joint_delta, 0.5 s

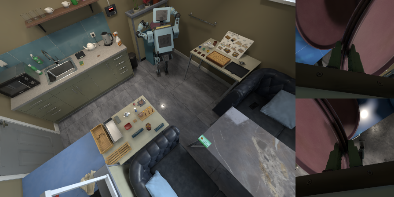R joints 146 29 -90 65 113 -99 41, 619 -180 1014, -1 23 -97, 0 -97 -23, 15. L joints 109 39 -58 79 114 -79 35, 615 148 907, -1 -77 -64, -1 -64 77, 14. Torso joints 276. Base. Camera -1971 540 2222, 50 0 -86, -18 -98 -10

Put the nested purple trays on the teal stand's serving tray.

R376590521582528650443485 L525484454493437481532486
